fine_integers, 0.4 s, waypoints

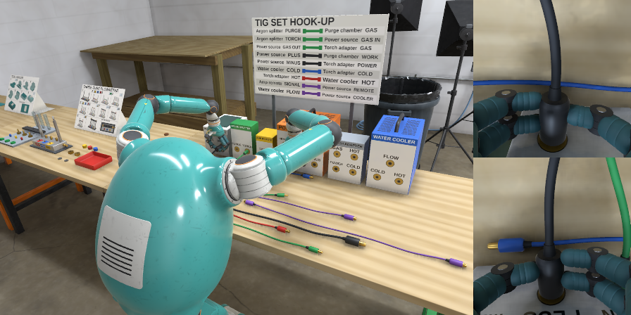R 622 -140 53, 10 1 -99, 0 100 1, 18, tips 0 -20 129, 12 16 131, -12 15 130. L 626 276 46, 11 0 -99, 2 100 1, 18, tips 0 19 129, 12 -16 130, -12 -16 130. Base. Camera -609 -658 762, 74 50 -44, 53 -85 -7
62245,-14007,5312,-23,30385,87,1782,0,-1956,12928,1152,1553,13067,-1151,1521,13049,62557,27605,4625,355,30300,58,1783,0,1929,12890,1152,-1574,12962,-1152,-1554,12977,0,0,0

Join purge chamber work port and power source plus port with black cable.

63351,-13994,5353,-32,30316,109,332,0,-293,11879,1152,54,12174,-1151,123,12294,63582,27598,4631,357,30254,53,325,0,390,12134,1151,-114,12147,-1151,-158,12244,0,0,0
